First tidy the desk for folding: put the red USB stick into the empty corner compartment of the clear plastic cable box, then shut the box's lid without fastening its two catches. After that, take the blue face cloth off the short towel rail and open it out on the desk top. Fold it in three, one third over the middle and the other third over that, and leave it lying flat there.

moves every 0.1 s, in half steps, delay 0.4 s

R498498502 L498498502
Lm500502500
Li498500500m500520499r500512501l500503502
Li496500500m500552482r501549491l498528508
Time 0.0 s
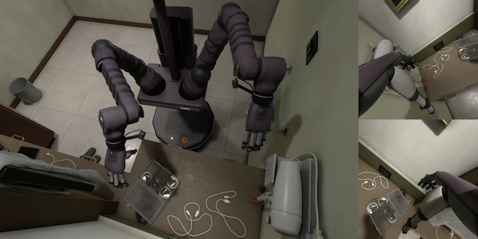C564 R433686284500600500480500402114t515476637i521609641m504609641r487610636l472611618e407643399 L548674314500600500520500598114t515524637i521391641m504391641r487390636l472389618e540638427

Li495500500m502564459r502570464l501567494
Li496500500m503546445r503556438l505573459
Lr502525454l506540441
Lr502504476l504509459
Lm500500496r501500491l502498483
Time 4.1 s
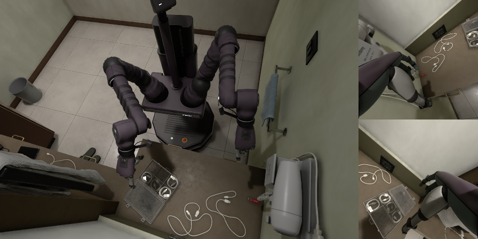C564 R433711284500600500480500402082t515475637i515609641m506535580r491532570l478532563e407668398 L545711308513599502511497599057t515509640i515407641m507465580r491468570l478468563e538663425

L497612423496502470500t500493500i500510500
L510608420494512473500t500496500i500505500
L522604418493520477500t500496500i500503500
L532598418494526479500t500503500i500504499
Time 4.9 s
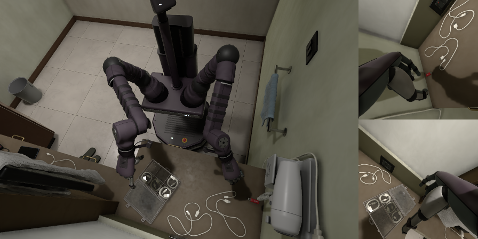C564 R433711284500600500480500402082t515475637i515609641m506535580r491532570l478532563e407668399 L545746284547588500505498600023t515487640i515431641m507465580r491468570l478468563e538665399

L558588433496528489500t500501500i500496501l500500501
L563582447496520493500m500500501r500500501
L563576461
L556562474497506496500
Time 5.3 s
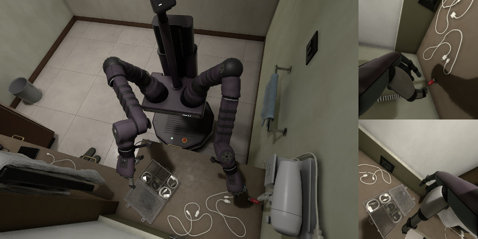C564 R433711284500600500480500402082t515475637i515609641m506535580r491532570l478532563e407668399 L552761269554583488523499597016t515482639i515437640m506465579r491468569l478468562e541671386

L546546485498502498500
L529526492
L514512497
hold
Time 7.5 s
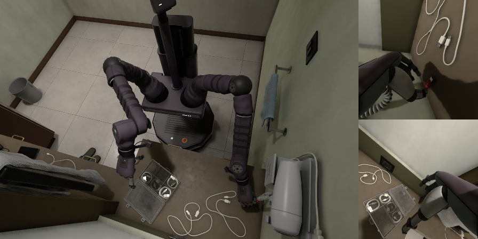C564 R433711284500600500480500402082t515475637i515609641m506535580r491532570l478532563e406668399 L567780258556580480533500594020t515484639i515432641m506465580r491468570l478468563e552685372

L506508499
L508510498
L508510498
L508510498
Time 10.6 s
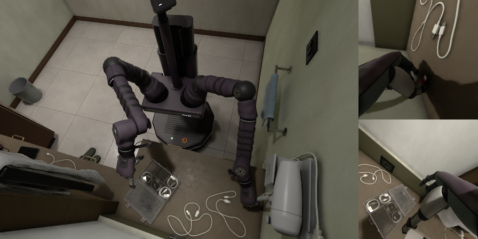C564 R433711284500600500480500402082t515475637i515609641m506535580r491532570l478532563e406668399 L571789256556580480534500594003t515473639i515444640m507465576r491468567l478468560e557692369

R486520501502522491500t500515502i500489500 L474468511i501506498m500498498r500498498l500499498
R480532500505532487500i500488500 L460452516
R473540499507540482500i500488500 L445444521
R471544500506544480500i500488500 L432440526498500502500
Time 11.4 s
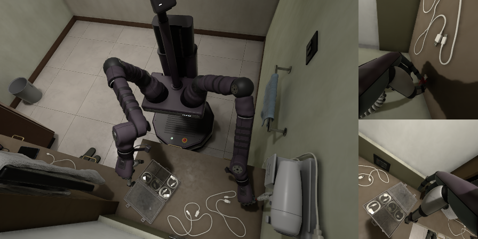C564 R430716284507600502465504406053t515494642i515588641m506535580r491532570l478532563e407669398 L566782258556580480534500594004t515473639i515444641m507463569r491465560l478466554e553686372

R470544502506546480500t500510500i500497500 L367466547498486513500
R472546502506546480500t500508500 L365470548498486513500
R472546502506546480500t500501500 L365476548498486513500
R472546502509546482500t500502500i501491498m500500499r500500499l500500498 L363482548500486512500t501493498i501508497
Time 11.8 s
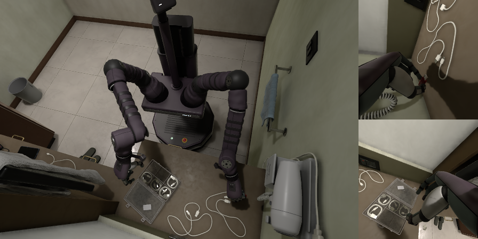C564 R427723284518598503443513419038t515501640i515573641m506535580r491532570l478532563e407670396 L550774263553582481531502595004t515473639i515444641m507463569r491465560l478466554e547679376

R470546502507546482500t500501500i500499500m500499500r501500500l500500499 L363488548500486510500t501495499i501506498m500500499r499500499
R472546502507546482500t500500499i500501500r500500501 L363494550500488510500
R474542503507542482500t500502500i500505501m500500501r500500501l500500501 L363500550498488511500t500494499i501506498
R478536502505536485500i500502500 L363504550498490511500t500492498i501508497l499500499
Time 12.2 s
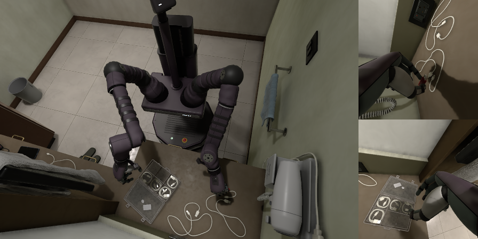C564 R423731283529596501426523437026t515511640i515570641m506535580r491532570l478532563e407671394 L528770271548586484523505597004t515473639i515444641m507463569r491465560l478466554e541674379

R486524503504524489500 L363508548498490511500t500491498i501509497m500500499r500499499l499499499
L363508548498490511500t500490497i501510496l500499499
R496504503502506498500 L363510548500490510500t500488497i501511496m500499498r500499499l500499499
L365510548500490510500t501487496i502513495
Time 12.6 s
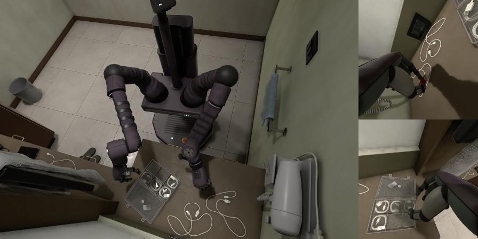C564 R419739283539592496415533458024t515512639i515568640m506535580r491532570l478532562e407673391 L506769279544589487516507599004t515473640i515444641m507463568r490465559l478466554e535673377

L363510548500490510500r500500499
L365508550498490511500
L363508550498490511500t501488497
L365510550498490511500
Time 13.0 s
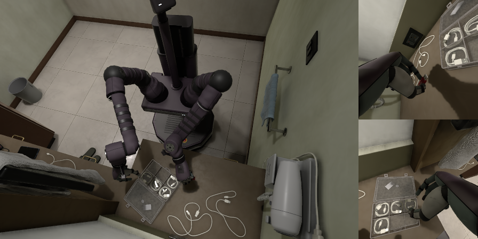C564 R417742283542590493413538468023t515514640i515569640m506535580r491532570l478532563e406673390 L484771286539591489509508599003t515472639i515444640m507463566r490464558l477464553e528674372

L363510548498490511500e418530459
L363510548498490511500e415534462
L377508545498490511500
L398506539498492509500
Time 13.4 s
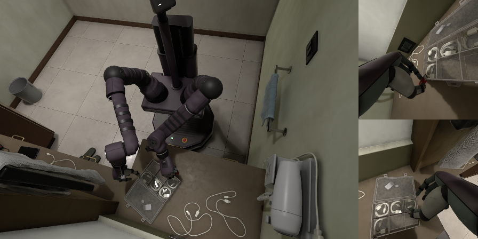C564 R417742283542590493413538469023t515514640i515569640m506535580r491532570l478532563e406673390 L461772294534593490503509600003t515472639i516444640m507462566r490464557l477464552e517677366

L428504529499494506500
L460502516
L483500507
hold
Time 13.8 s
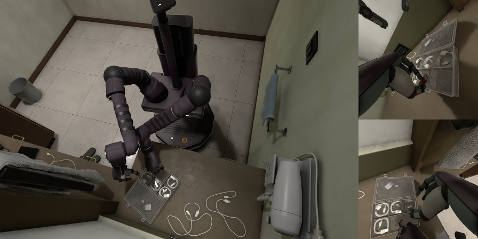C564 R417742283542590493413538469023t515514640i515569640m506535580r491532570l478532563e406673390 L439774301529595491497510599003t515472639i516445640m507462566r490464557l477464552e504682360

hold
hold
hold
hold
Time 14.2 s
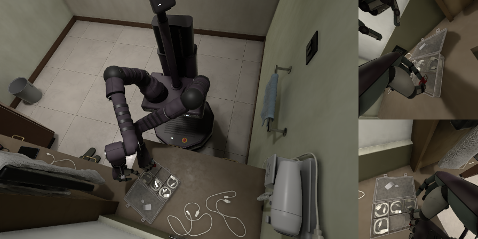C564 R417742283542590493413538469023t515514640i515569640m506535580r491532570l478532563e406673390 L430775305527596492494510599003t515472639i516445640m507462566r490464557l477464552e497684358

hold
R501496504 L502498500
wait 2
L502498502t500494498i500506498
hold
Lt500504502i499495503m500503514r501504513l501504510
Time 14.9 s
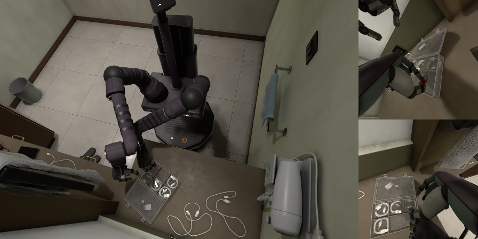C564 R417742283542590493413538469023t515514640i515569640m506535580r491532570l478532563e406673390 L430775305527596492494510599001t515470639i516446640m507462566r490464557l477464552e497684358

Lt501499500i500500501m500503512r501504511l501504509
Lt500503502i499496502m500501511r500502509l500502508
R498502502500502500500 L507494503t500501500i500499500m500500503
R494514501502508498500 L521486504503500504500t500506501i500494501l500500501
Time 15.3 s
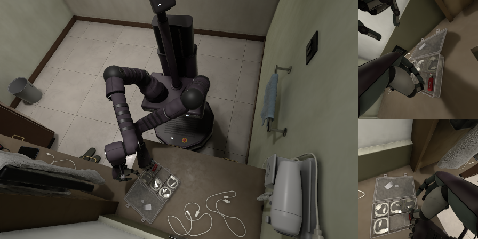C564 R417741283542590493413538469023t515514640i515569640m506535580r491532570l478532563e406673390 L430775304527596492494510599000t515464637i516453638m507463566r491464558l477465553e497684358

R488530502503514493500 L542472506505498505500t500512501i500488501m500500501
R482550502504524489500 L569454507508496511500t500514501i499486501
R476566501505532487500 L591440508509496513500i499490500
R472576502505536485500 L606434509511494514500t500505500
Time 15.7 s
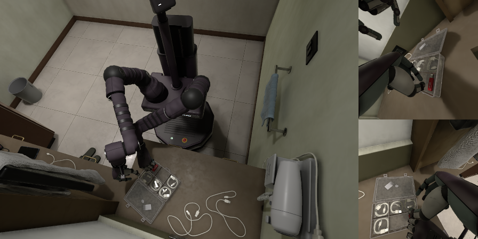C564 R417742283542590493413538469023t515514640i515569640m506535580r491532570l478532563e406673390 L430775305527596492494510599000t515467639i516449640m507465579r491468570l477468563e498684359

R472578502505538485500 L614436510511494516500
R468578502505538485500 L618442511513494516500
R470578502507540484500 L625446512514494518500
R470580502507538484500 L629450513514494518500
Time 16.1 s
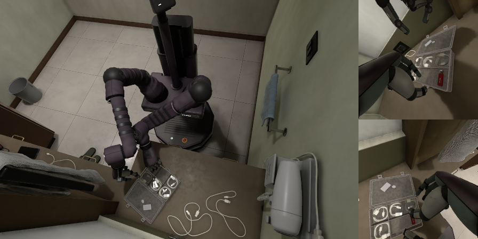C564 R414750283546588489412544482023t515514640i515569640m506535580r491532570l478532563e406674389 L441768306522598496492506599016t515481640i515434641m507465580r491468570l478468562e507678364

R469576500505538485500 L633452512514494518500
R474564501504532487500 L635456512514494518500
R480548502502524489500 L635458514516494517500
R488526502503514493500 L635460514516494519500
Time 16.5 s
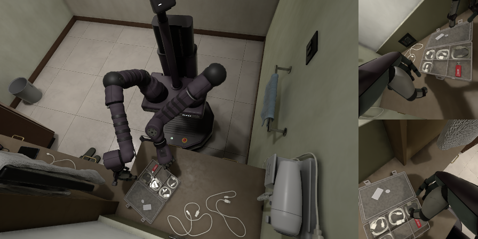C564 R410763283551584482415552502023t515514640i515569640m506535580r491532570l478532563e405677385 L460759307512599504488498599017t515482640i515434640m507465580r491468570l478468562e523669378

R496512503 L635460514514494520500
L637460513514494520500
L629462513514494518500
L610468510511494514500
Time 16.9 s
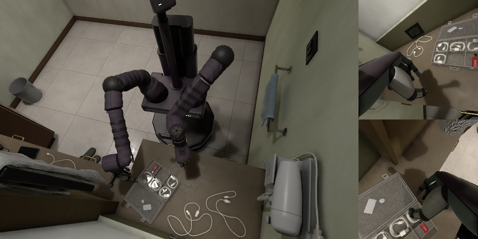C564 R406773282553581474421558518023t515514640i515569640m506535580r491532570l478532563e403681381 L481752310502599512486488598017t515482640i515434640m507465580r491468570l478468562e533664397

L582476510510496510500
L548484507
hold
hold
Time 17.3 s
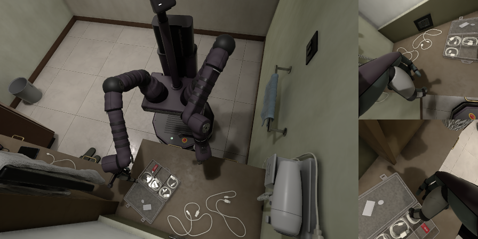C564 R405774282553580474421559520023t515514640i515569640m506535580r491532570l478532563e403682380 L502746312490598520484479596017t515482640i515434640m507465580r491468570l478468562e535662411

L502498502500500500500
hold
hold
R500516502
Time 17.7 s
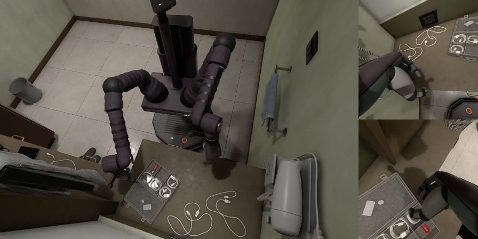C564 R405774282553580474421559520023t515514640i515569640m506535580r491532570l478532563e403682380 L510744313487596523484475595017t515482640i515434640m507465580r491468570l478468562e536662414

R500534502498502500500
R498550502
R498550502
R498542502
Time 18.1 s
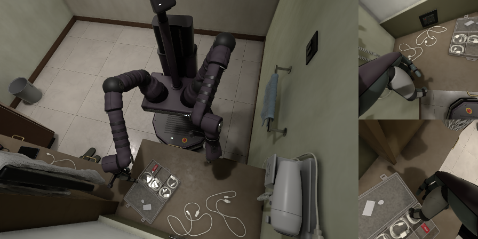C564 R405774282553580474421559520023t515514640i515569640m506535580r491532570l478532563e403682380 L511744313486596523484475595017t515482640i515434640m507465580r491468570l478468562e536662414

R500530502
R504516499
R511506494
R520502488
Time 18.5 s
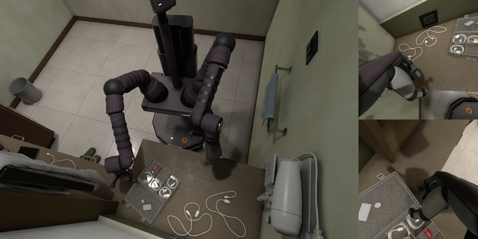C564 R405781282553580473421559520023t515514640i515569640m506535580r491532570l478532563e403683379 L511744313486596523484475595017t515482640i515434640m507465580r491468570l478468562e536662414

R527500484
R529498482
R527496480
R520492486500498502500
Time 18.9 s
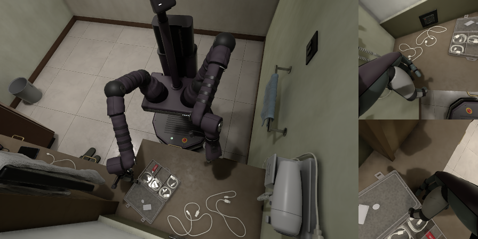C564 R406784281553580473421559520023t515514640i515569640m506535580r491532570l478532563e404685377 L510744313487596523484475595017t515482640i515434640m507465580r491468570l478468562e536662414

R510484488500496502500
R502472491503490505500
R496464491504484507500
R494458489506478511500
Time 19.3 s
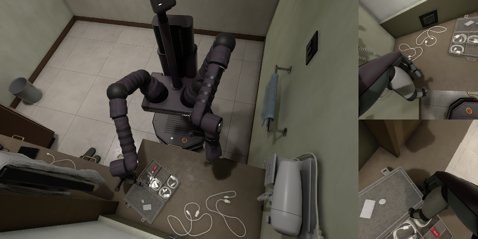C564 R411784278553580473421558520023t515514640i515570640m506535580r491532570l478532563e406687375 L511744313487596523484475595017t515482640i515434640m507465580r491468570l478468562e536662414

R491454485509474513500
R487450478511474514500
R482446473511474514500i500499500
R482442471509472515500
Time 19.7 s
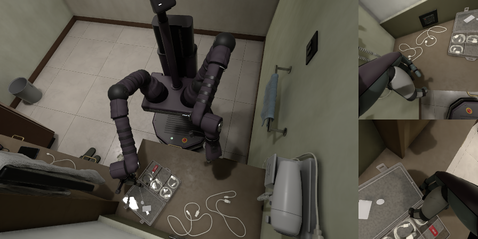C564 R411781277552582477419556517024t515514640i515570640m506535580r491532570l478532563e407688374 L511744313487596523484475595017t515482640i515434640m507465580r491468570l478468562e536662414

R482436473507468517500
R485432476506464519500
R489432484504460522500
R497438496503458524500t500507499i500493499m500500499r500500499l500500499
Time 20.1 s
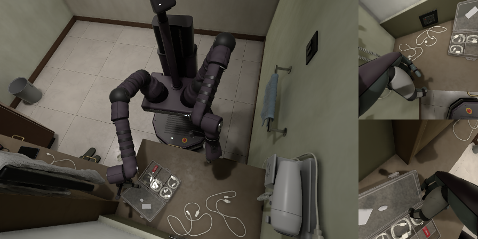C564 R409773273548587490413548507023t515514640i515570641m506535580r491532570l478532563e408691371 L511744313486596523484475595017t515482640i515434640m507465580r491468570l478468562e536662414

R506444509501458524500t500516497i501485496m500500496r500500496l500500497
R514452520497458525500t501524495i502478493e509456533
R520458527495458526500t500497501i500503501m500500501r500500502l500500501
R521464533491458524500t499489503i498510504r500500503
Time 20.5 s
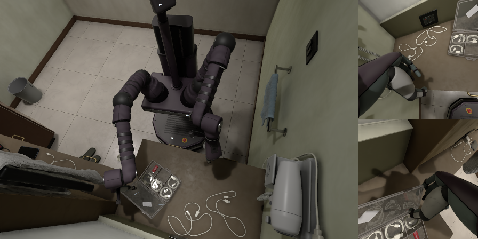C564 R406763270539592502408539490023t515514640i515569640m506535580r491532570l478532563e411696367 L511744313487596523484475595017t515482640i515434640m507465580r491468570l478468562e536662414

R522470538487460525500i498513504m500500504
R521478543482460524500i500503501m500500502
R522484547480462524500i500499500m500500501
R526490548480462524500m500500499
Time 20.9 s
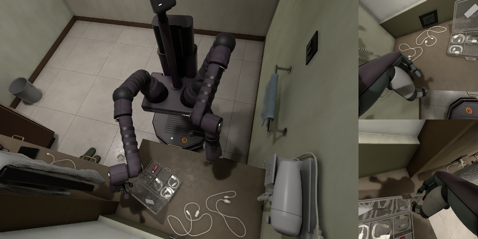C564 R408755273524597508409525468005t516527638i516559639m506535578r491532569l478532561e413690371 L511744313486596523484475595017t515482640i515434640m507465580r491468570l478468562e536662414

R531496551481466526500
R538506558479468529500
R545516562478474533500
R552526567478478535500
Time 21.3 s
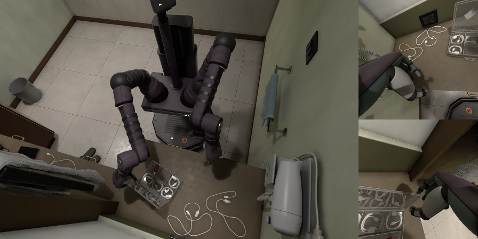C564 R410752279509600503416509446016t515519640i515566641m506535581r491532570l478532562e413678383 L511744313486596523484475595017t515482640i515434640m507465580r491468570l478468562e536662414

R554536567479480537500
R551546561479484537500
R546554556480488535500
R541560551480490533500
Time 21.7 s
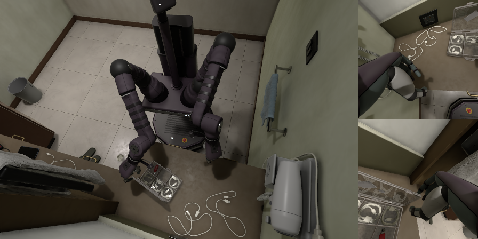C564 R416753287492599491427488433016t515519640i515565641m506535580r491532570l478532562e415670395 L511744313486596523484475595017t515482640i515434640m507465580r491468570l478468562e536662414

R538560547482492530500
R533560542483492528500
R528556535486494523500
R520554531488496521500
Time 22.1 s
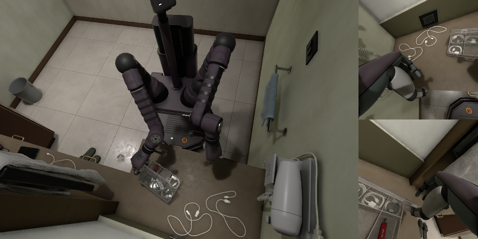C564 R423760296473594479438466429016t515519640i515565641m506535580r491532570l478532562e422667401 L511744313486596523484475595017t515482640i515434640m507465580r491468570l478468562e536662414

R518550529489496516500
R516538529493496514500
R516526529
R518514529
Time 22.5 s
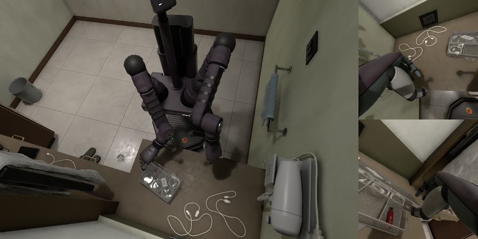C564 R428770302460587469447451431016t515519640i515565641m506535580r491532570l478532562e431669400 L511744313486596523484475595017t515482640i515434640m507465580r491468570l478468562e536662414

R518508531
R521504534
R526500536
R523498534
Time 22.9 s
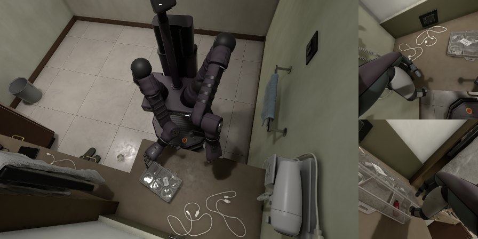C564 R430776306455582465452444432016t515519640i515565641m506535580r491532570l478532562e438672397 L511744313486596523484475595017t515482640i515434640m507465580r491468570l478468562e536662414

R520498529
R512498520
hold
hold
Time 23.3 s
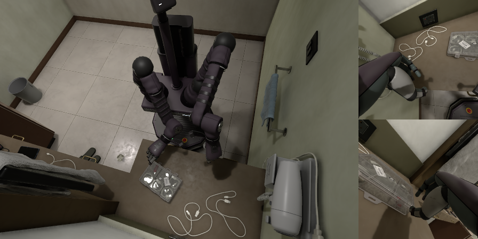C564 R434777311455582465452444432016t515519640i515565641m506535580r491532570l478532562e440672399 L511744313486596523484475595017t515482640i515434640m507465580r491468570l478468562e536662414

hold
hold
hold
hold
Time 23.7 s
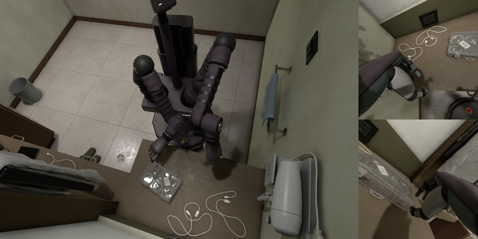C564 R436777314455582465452445432016t515519640i515565641m506535580r491532570l478532562e441672401 L511744312486596523484475595017t515482640i515434640m507465580r491468570l478468562e536662413

R496498503
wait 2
R511492504504496497500t500499500i500501500 L504504499500498508500
R528484507509490492500 L511512494499498516500
R551472508516482487500 L524524485500494529500
R567464509523476481500 L531532480499492537500
R578458511526472478500 L536538476499490545500
R582456510530468476500 L538540476497490547500
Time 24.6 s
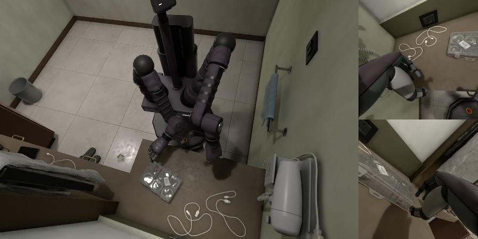C564 R436777314455582465452445432016t515519640i515565641m506535580r491532570l478532562e441671401 L511744312486596523484475595017t515482640i515434640m507465580r491468570l478468562e536662413

R584456512530468476500 L542540483495490548500
R584456510530468476500 L544536495491488547500
R586456511528468476500 L551530522487486546500
R584456512530468476500 L559522549482482542500
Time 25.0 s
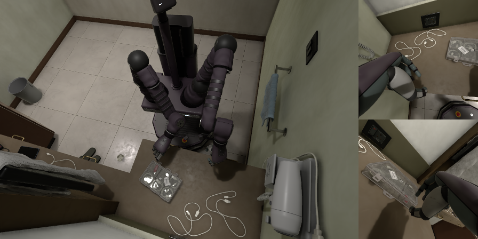C564 R447772316466589470456457421017t515518640i515566641m506535580r491532570l478532562e435667406 L514748309467592522485472595017t515482640i515434640m507465580r491468570l478468562e537663410

R584458512530468476500 L565510581477478537500
R586458509527468474500 L568500603474476532500
R590460510527468474500 L567492619473474526500
R592462512525468473500 L564488628471474520500e470488596
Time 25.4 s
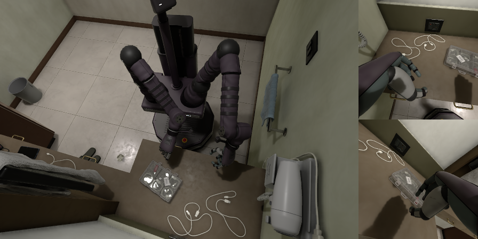C564 R461766318483597481467477409017t515518640i515566641m506535580r491532570l478532562e427664410 L520755308443581517487471595017t515482640i515434640m507465580r491468570l478468562e539664406

R595466514525468473500 L561486632471476516500
R597470515523466471500 L558484635472476512500
R599472517521466471500 L556480636473478509500
R604476518518466470500 L554478636475478507500
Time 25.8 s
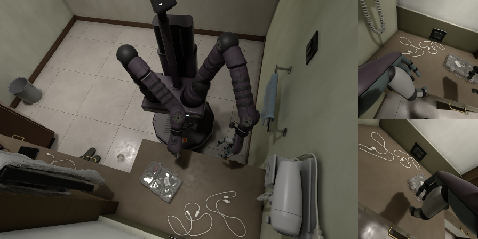C564 R476760320498600496482495402017t515518640i515566641m506535580r491532570l478532562e423663410 L530755321428569498479481596017t515482640i515434640m507465580r491468570l478468562e539663417

R606480519516466468500 L554478636475478507500
R608484521514466467500 L552480636475478507500
R611488523511466465500 L552482636475478507500e463506548
R613490526509468465500 L554484636477476507500
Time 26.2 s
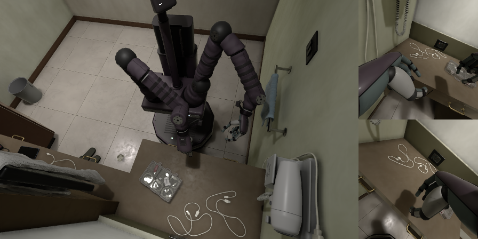C564 R493755323513599510501510401017t515518640i515566641m506535580r491532570l478532562e422665405 L540753342425561477466494594017t515482640i515434640m507465580r491468570l478468562e532661433

R613494526507468464500 L556486636477474507500
R616498528505468462500 L558488635477474507500
R616504530502470461500 L562492634477472509500
R618508531500470459500 L564494634477470509500
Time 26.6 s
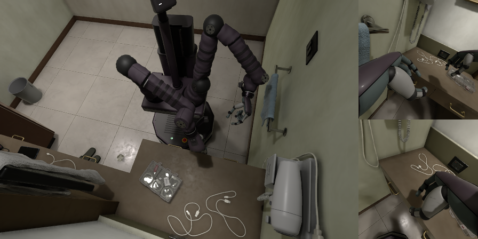C564 R512752326527594522522517404017t515518640i515566641m506535580r491532570l478532562e422668398 L549749362427554458454506589017t515482640i515434640m507465580r491468570l478468562e525662445

R619510533498472460500 L567500631478468511500
R619514533496472458500 L569504629478466513500
R619514535494474458500 L572510622480464514500
R619518535494474458500 L574516614483462516500
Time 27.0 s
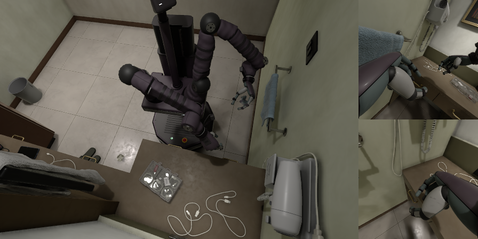C564 R531751331540586531542513410017t515518640i515566641m506535580r491532570l478532562e424674389 L559746383433544440440516579017t515482640i515434640m507465580r491468570l478468562e523664450

R619516535494474458500 L573524601483460518500
R619518535496474458500 L575530587486460519500
R621518535496474458500 L574536575488458521500e513550565
R619520533496474458500 L573538567488458523500e513544555
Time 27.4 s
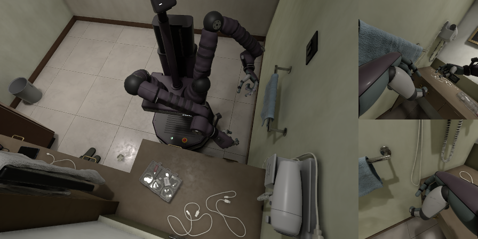C564 R552753337553576538558500418017t515518640i515566641m506535580r491532570l478532562e429683380 L572746402444531423425521563017t515482640i515434640m507465580r491468570l478468562e527668459

R602516528497478464500 L574538563490458522500
R578514521496484472500 L575538558490458522500
R547508511498490482500 L579532547491464518500
L584524532493472514500
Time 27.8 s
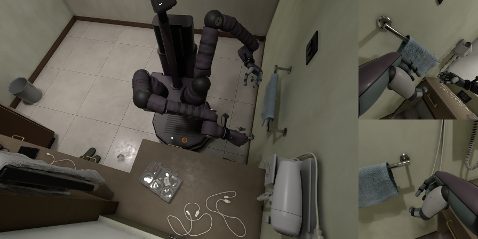C564 R572755343562565544568484428017t515518640i515566641m506535580r491532570l478532562e436699368 L585750417460519410411517543017t515482640i515434640m507465580r491468570l478468562e529677472

L576514513496482509500
R500500500500500498500 L560506502
L536500497
hold
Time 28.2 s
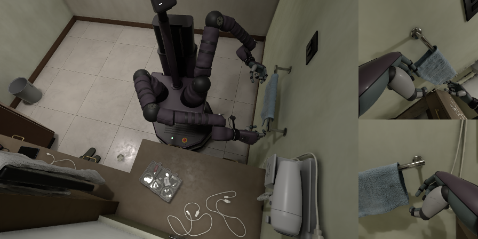C564 R587757347567555550571471436017t515518640i515566641m506535580r491532570l478532562e443720361 L598755426480510402402507521017t515482640i515434640m507465580r491468570l478468562e531684480

hold
hold
hold
hold
